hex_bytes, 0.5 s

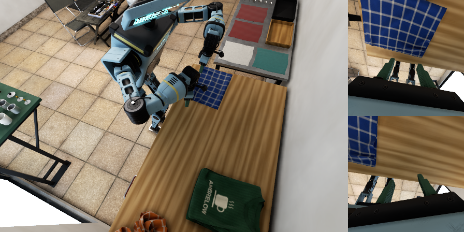R 29 841 599, -9 100 0, 2 0 -100, 61. L 145 836 853, -13 99 5, -42 0 -91, 59. Base. Camera 1852, -5 86 51, 100 5 0

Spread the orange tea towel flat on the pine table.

80080080080080080071C8008008008008008007648C849F77A
